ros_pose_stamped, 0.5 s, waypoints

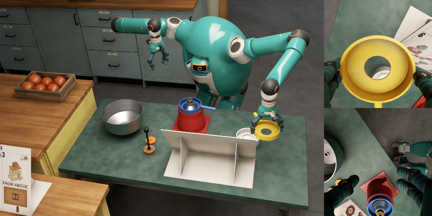R 323 -128 1040, 0 0 -100, -100 8 0, 64, tips 0 -41 145, 12 40 147, -12 40 147. L 333 564 938, 0 1 -100, 78 -63 -1, 112, tips 0 65 146, 12 -65 147, -12 -65 147. Base. Camera 1540 1204 2101, -53 -59 -60, -69 72 -9
right_pose: {position: {x: 0.3228, y: -0.1282, z: 1.0399}, orientation: {x: -0.678, y: 0.735, z: -0.002, w: 0.000}}
right_gripper: {position: 0.0645}
right_thumb: {thumb_x: 0.0000, thumb_y: -0.0414, thumb_z: 0.1453}
right_index: {index_x: 0.0115, index_y: 0.0401, index_z: 0.1468}
right_middle: {middle_x: -0.0115, middle_y: 0.0402, middle_z: 0.1469}
left_pose: {position: {x: 0.3328, y: 0.5639, z: 0.9384}, orientation: {x: -0.903, y: -0.429, z: -0.001, w: 0.005}}
left_gripper: {position: 0.1123}
left_thumb: {thumb_x: 0.0000, thumb_y: 0.0645, thumb_z: 0.1461}
left_index: {index_x: 0.0115, index_y: -0.0650, index_z: 0.1475}
left_middle: {middle_x: -0.0115, middle_y: -0.0647, middle_z: 0.1472}
base: {forward: 0.0000, left: 0.0000, turn_left: 0.000}

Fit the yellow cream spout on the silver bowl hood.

right_pose: {position: {x: 0.3228, y: -0.1285, z: 1.0396}, orientation: {x: -0.678, y: 0.735, z: -0.002, w: 0.000}}
right_gripper: {position: 0.0647}
right_thumb: {thumb_x: 0.0000, thumb_y: -0.0416, thumb_z: 0.1453}
right_index: {index_x: 0.0115, index_y: 0.0405, index_z: 0.1468}
right_middle: {middle_x: -0.0115, middle_y: 0.0406, middle_z: 0.1469}
left_pose: {position: {x: 0.2995, y: 0.3733, z: 0.9700}, orientation: {x: -0.766, y: -0.643, z: 0.002, w: 0.002}}
left_gripper: {position: 0.0973}
left_thumb: {thumb_x: 0.0000, thumb_y: 0.0345, thumb_z: 0.1476}
left_index: {index_x: 0.0115, index_y: -0.0406, index_z: 0.1501}
left_middle: {middle_x: -0.0115, middle_y: -0.0405, middle_z: 0.1502}
